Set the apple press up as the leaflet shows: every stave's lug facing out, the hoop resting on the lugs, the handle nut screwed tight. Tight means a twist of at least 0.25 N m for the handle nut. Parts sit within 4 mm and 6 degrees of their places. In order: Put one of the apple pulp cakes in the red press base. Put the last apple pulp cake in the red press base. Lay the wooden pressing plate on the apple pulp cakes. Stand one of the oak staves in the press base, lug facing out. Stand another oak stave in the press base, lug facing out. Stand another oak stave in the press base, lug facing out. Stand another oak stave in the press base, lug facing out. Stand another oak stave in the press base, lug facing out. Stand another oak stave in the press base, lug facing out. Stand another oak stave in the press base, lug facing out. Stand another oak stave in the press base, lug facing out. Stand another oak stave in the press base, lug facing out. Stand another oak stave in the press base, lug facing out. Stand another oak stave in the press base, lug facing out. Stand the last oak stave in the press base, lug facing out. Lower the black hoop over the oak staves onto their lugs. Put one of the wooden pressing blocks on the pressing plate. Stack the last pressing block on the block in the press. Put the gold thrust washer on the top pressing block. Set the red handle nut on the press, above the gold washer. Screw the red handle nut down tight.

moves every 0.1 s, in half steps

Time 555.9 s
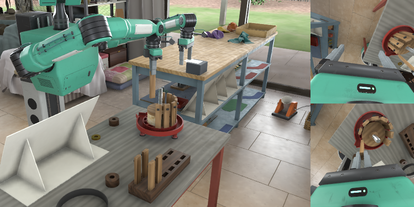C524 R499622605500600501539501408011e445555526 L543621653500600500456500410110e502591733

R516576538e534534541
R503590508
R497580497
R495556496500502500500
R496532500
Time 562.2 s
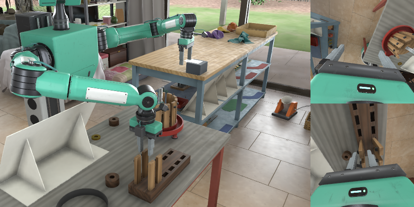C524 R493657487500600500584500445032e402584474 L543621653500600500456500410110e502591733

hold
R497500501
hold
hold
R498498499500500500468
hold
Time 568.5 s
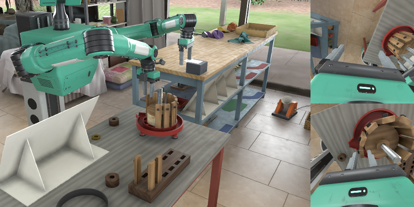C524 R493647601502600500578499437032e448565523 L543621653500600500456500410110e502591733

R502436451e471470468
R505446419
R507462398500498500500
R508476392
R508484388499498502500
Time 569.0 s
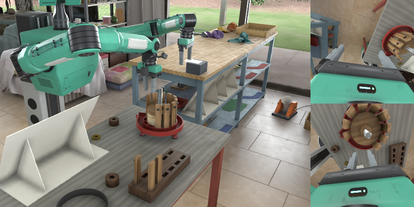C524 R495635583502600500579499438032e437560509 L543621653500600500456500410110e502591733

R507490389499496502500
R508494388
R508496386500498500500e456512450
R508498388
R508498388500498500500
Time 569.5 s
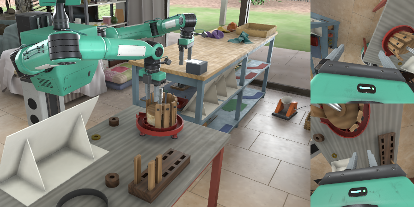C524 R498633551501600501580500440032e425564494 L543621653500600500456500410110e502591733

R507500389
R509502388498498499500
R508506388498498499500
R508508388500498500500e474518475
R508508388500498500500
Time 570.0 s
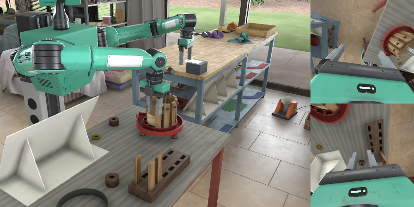C524 R501634525501600501581500442032e415569484 L543621653500600500456500410110e502591733

R509510390
R508514388498498499500
R508520388498496499500
R508522392
R507530405500498500500
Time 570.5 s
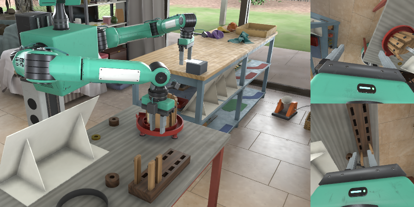C524 R504639492501600501583500444032e411575480 L543621653500600500456500410110e502591733

R506538422
R503536449e510518502
R501520472e509508504
R499506488498498499500
R497502497
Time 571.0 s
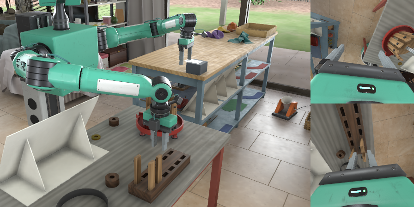C524 R505646480501600501583500444032e412579480 L543621653500600500456500410110e502591733

hold
hold
R498526499
R498550499500498500500
R496556498
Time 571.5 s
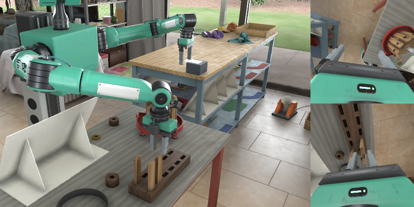C524 R505650479501600500583500445032e412582479 L543621653500600500456500410110e502591733

R498544499
R497526501
R497510501
R497500501
hold
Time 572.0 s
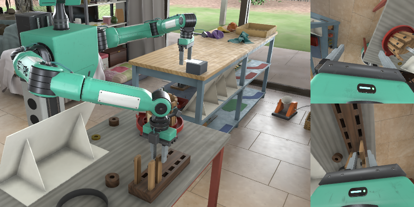C524 R505659479501600501584500445032e413585479 L543621653500600500456500410110e502591733

hold
hold
R497498501500500500468
hold
hold
hold
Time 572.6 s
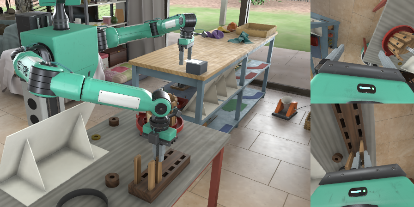C524 R505659479500600501584500445011e413585479 L543621653500600500457500410110e502591733

R498486499
R498464499
R498442505
R495432515500498500500
R493430536500494500500
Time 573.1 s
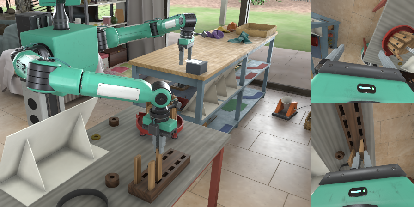C524 R505649481501600500584500446011e412581479 L543621653500600500456500410110e502591733

R488434567500490500500
R487444590500490500500e504464511
R485452600500490500500e505462513
R484458602502488501500
R483460604502488501500
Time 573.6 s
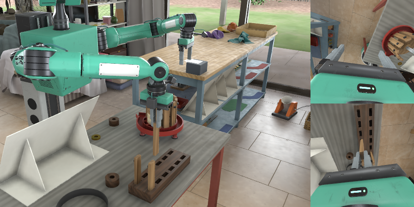C524 R503636500501600500588499453011e411571481 L543621653500600500457500410110e502591733

R483464604502490501500
R482468606500490500500
R484470607500488500500
R484472607502488501500e529476528
R482474606502490501500e532476531
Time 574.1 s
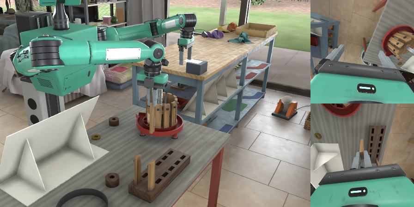C524 R498627530500600500593500463011e415565486 L543621653500600500457500410110e502591733

R481474608500488500500e534472537
R482478606500488500500
R483478608502488501500
R483480608502490501500
R481484608500490500500
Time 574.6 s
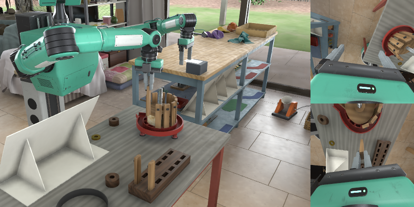C524 R494621559500600500596500473011e425558497 L543621653500600500456500410110e502591733

R481486608500490500500
R481490609502488501500e546484559
R482500606503488499500e544488559
R483514604501488498500e547496562
R485542579500492500500e545516548
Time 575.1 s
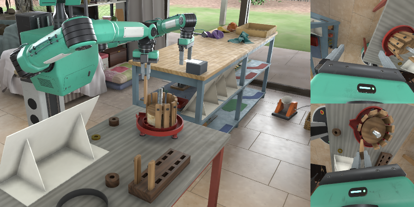C524 R490621587500600500599500483011e436554512 L543621653500600500456500410110e502591733

R490576544e536534527
R495590511502498501500e526542505
R496582498
R496558498
R496532500
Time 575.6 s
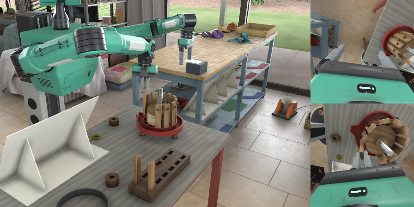C524 R489641593499600501599501485011e443563515 L543621652500600500456500410110e502591732

R496514498
R498504499
hold
hold
hold
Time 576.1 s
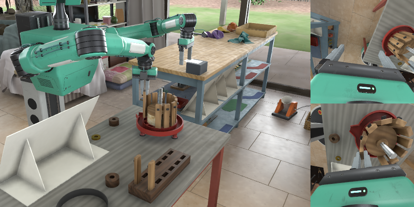C524 R489643593499600500599501485011e444564515 L543621653500600500456500410110e502591733

R500504496499500497500
R503512493
R501514494
R499512497501500498500
R498516499
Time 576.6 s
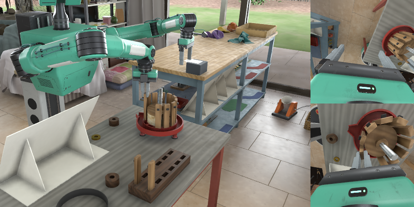C524 R490646592501600500599499485011e444565515 L543621653500600500456500410110e502591733

R496520498
R498522499
R498518499
R498510499
hold
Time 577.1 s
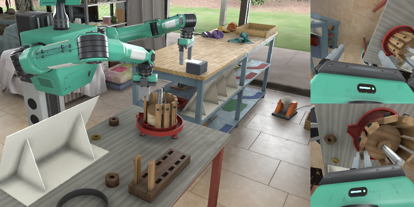C524 R490651592501600500599499485011e445568515 L543621653500600500456500410110e502591733

hold
hold
R498498499500500500521
hold
hold
hold
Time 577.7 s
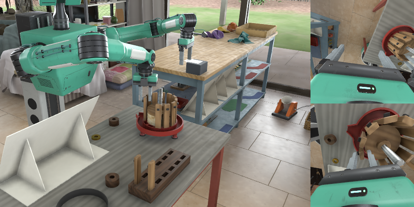C524 R490651592500600500599500485032e445568515 L543621653500600500456500410110e502591733

R496484500
R496458498
R497442481500502500500
R496438448501506498500
R495452417500510500500e450478445
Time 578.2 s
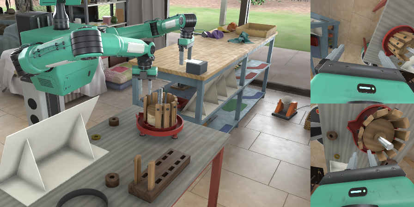C524 R490639586501600501598499482032e440564511 L543621653500600500456500410110e502591733

R495472395500512500500e444488438
R492490388500512500500
R493500386500512500500
R493506386500512500500
R494508388500512500500
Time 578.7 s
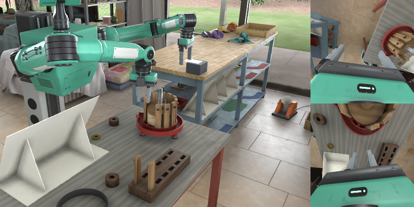C524 R489638556501600501596499472032e424564493 L543621653500600500457500410110e502591733

R495510387497512501500e445514452
R495510387497512501500e449514458
R494510388500512500500e448518460
R492512388500512500500e449522462
R492514388500512500500e455520469
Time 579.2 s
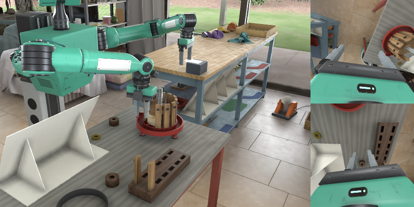C524 R488641527501600501592500462032e409569481 L543621653500600500456500410110e502591733

R492514388498512499500
R495514387498512499500
R495514387500512500500
R494512388500512500500
R494512388498512499500
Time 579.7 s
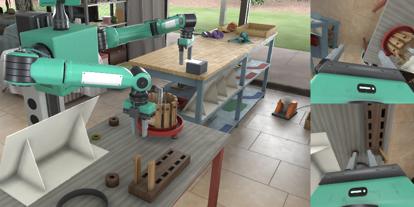C524 R487645497501600501587500452032e398574474 L543621653500600500456500410110e502591733

R494510395498512499500e482512490
R494506408498510499500
R495502430498508499500
R496502459
R499498482
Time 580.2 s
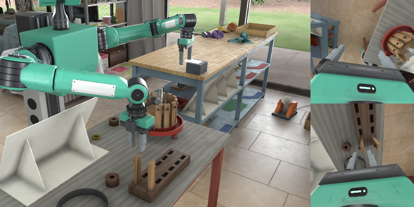C524 R487647478501600500584499446032e394577472 L543621653500600500456500410110e502591733

hold
R498498499
R498498499500500500500
hold
hold
hold
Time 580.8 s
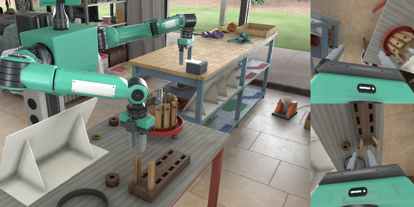C524 R487647477501600500584499446032e394577472 L543621653500600500456500410110e502591733

R497524503499502502500
R496548505
R496554505
R499540502
R497522501
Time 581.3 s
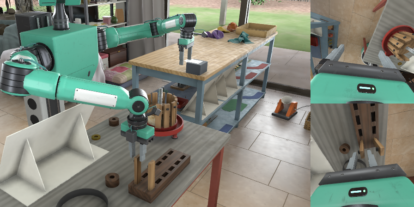C524 R487657478500600500583500445032e395581472 L543621652500600500456500410110e502591733

R497508501
hold
hold
hold
R499500502500500500468
hold
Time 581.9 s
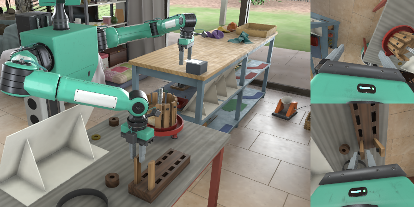C524 R487658478500600500583500445016e395582472 L543621653500600500457500410110e502591733

R497498501
hold
R498486499
R498464499
R499442506500498500500e502476505
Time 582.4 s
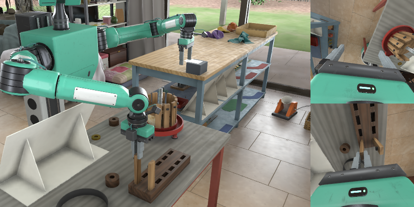C524 R487654478500600500584500445011e395581472 L543621652500600500456500410110e502591733

R499428517500492500500e501468507
R500426539500486500500e505468509
R501432568500478500500e510470511
R502442590500474500500e518470514
R502450601502474501500e525472517
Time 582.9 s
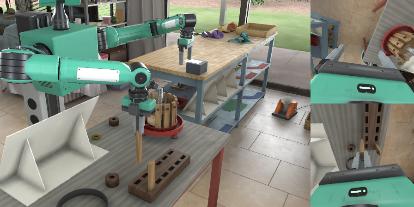C524 R487637494500600500592500460011e395572474 L543621653500600500457500410110e502591733

R502456606502474501500
R502460606502472501500
R502464606500472500500
R502466606500474500500
R502468610500474500500e545474531
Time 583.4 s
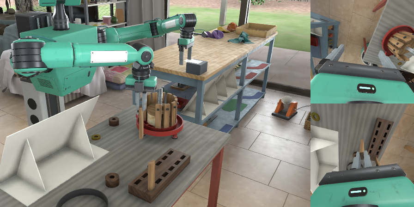C524 R488627522500600499599500484011e403566479 L543621653500600500456500410110e502591733

R502470610502472501500e548474534
R502474610503472499500e551476538
R502476610503472499500
R502478610500474500500
R502482610500474500500
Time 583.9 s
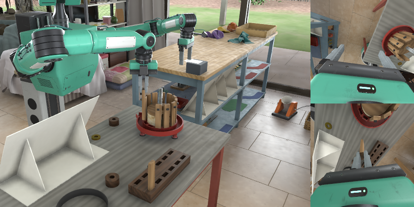C524 R489621551500600500600500509011e417559489 L543621653500600500456500410110e502591733

R502484610500472500500e557486553
R502488610503472499500e558486558
R500498609503474499500
R501512607501474498500
R501540583500478500500
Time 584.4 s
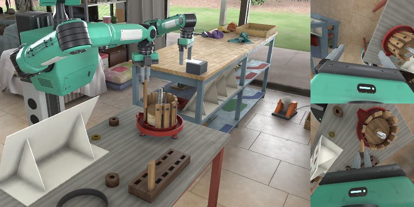C524 R490622580500600500594500533011e432556505 L543621653500600500456500410110e502591733

R498576545500486500500
R497592512502494501500e526544505
R496584498e518538499
R496558498
R496532500
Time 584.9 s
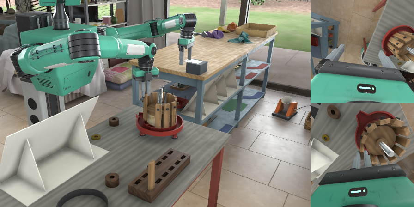C524 R490641583499600500593501537011e439565508 L543621652500600500456500410110e502591733

R496514500
hold
R497500497
hold
R498498499
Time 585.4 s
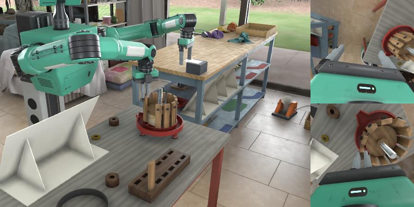C524 R490643583499600500593500537011e439566508 L543621653500600500457500410110e502591733

hold
hold
R500504500
R503510499499500497500
R503512499
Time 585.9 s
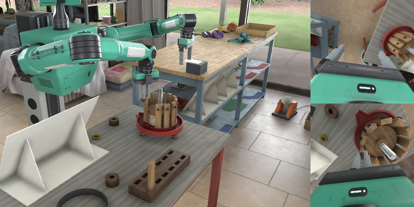C524 R491644583500600500593500537011e440567508 L543621653500600500456500410110e502591733

R498510499
R496514498
R496520498
R498522499
R497520501
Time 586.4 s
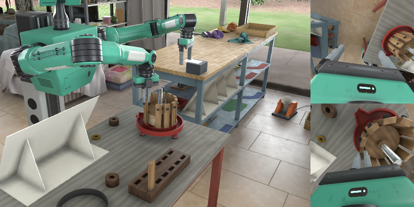C524 R491649583500600500593500537011e441569508 L543621653500600500456500410110e502591733

R497510501
hold
R498500499
hold
R498500499500500500521
hold
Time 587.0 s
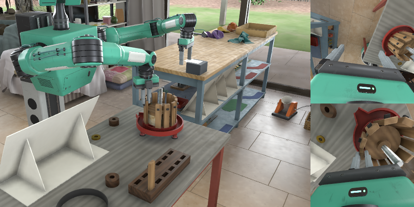C524 R491650583500600499593500537027e441570508 L543621653500600500456500410110e502591733

hold
R496498498
R496494498
R496472498
R498448495500502500500
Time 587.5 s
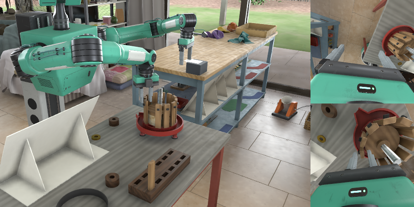C524 R491648583500600499593500537032e441569508 L543621653500600500456500410110e502591733

R501436468500510500500
R503442434500520500500
R503462403502526501500e448484449
R504484391502526501500
R505496389500526500500
